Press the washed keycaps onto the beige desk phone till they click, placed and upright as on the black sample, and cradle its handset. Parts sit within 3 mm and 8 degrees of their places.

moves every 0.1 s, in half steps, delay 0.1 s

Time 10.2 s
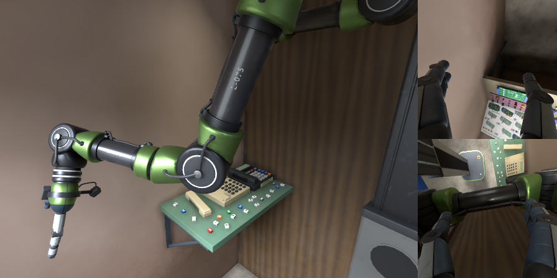C518 R587437446501600500443501582126t500427646i512572647m488572647e560463481 L401596367453588508549533420126t500573646i512428647m488428647e502546354

R530536529481520445500t500511499i500490499m500490499 L542516561510502501500t500489500i500511500m500511500
R536558551482526421500t500511500i500489500m500489500 L562524585514502502500t500489500i500511500m500511500
R542578569483530398500t500511500i500489500m500489500 L581530602516502500500t500489500i500511500m500511500
R547594581486526380500t500508500i500495500m500495500 L597534610517502498500t500489500i500511500m500511500
R551602582491518371500t500508500i500494500m500494500 L610536610519500497500t500489498i500511497m500511497
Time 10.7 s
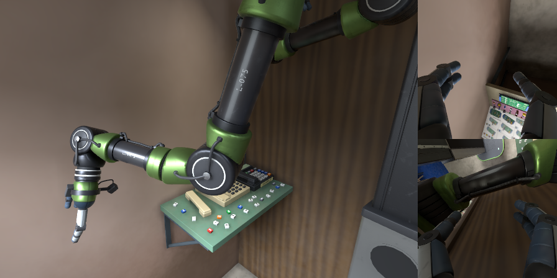C518 R593445453540591486462530587091t500445646i512553647m488553647e563486478 L409600380452587514548539422091t500555646i512447647m488447647e508548354

R550604575491504369500t500502500i500498500m500498500 L620536602520500495500t500489494i500511493m500511493
R548594570489492369500t500503500i500495500m500495500 L628534594520498493500t500488488i500512487m500512487
R535552565475478374500t500508500i500494500m500494500 L638534582519498491500t500488486i500512487m500512487
R519506567462470378500t500520498i500486499m500486499 L642534573518496488500t500489489i500511490m500511490
R493476581448462385500t500503500i500497500m500497500 L648534560516494486500t500489494i500511495m500511495
